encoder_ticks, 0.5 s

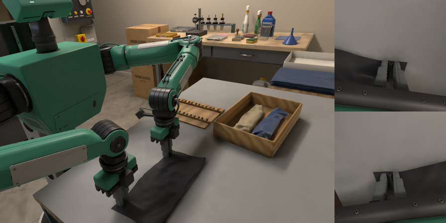R joints 100 47 -107 120 -89 79 -104, 488 -197 16, -1 -1 -100, 7 100 -1, 13. L joints 97 24 -102 109 92 -78 80, 506 34 17, 1 -1 -100, 7 100 0, 13. Torso joints 498. Base. Camera 827 -490 514, -45 76 -48, 88 48 -6
3182,2588,834,3414,1034,2948,860,13,3149,2322,882,3286,3094,1156,2956,13,498,0,0,2048

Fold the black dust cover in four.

3186,2619,836,3422,1037,2955,837,43,3153,2349,884,3299,3096,1151,2940,43,498,0,0,2048
